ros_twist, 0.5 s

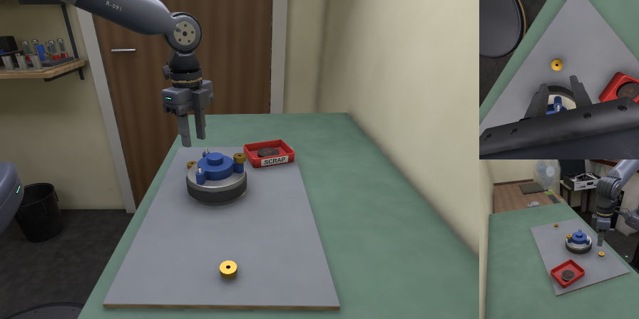R 578 25 96, 1 0 -100, 79 62 1, 38. Camera 496 -612 365, 25 85 -46, 95 -30 -3

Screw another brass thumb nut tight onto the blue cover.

twist: {linear: {x: -0.016, y: 0.024, z: -0.085}, angular: {x: -0.02, y: -0.01, z: 1.42}}
gripper: {position: 0.038}
